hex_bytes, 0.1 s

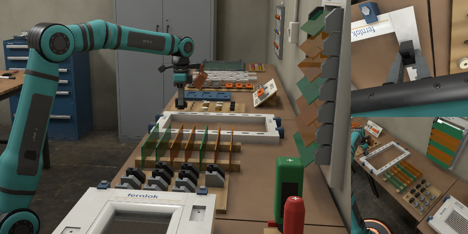R 21 404 1754, 0 100 0, 15 0 99, 21. Base. Camera 483, 0 26 97, 100 1 0

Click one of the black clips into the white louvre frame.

8047F483B800800800FFF800800800
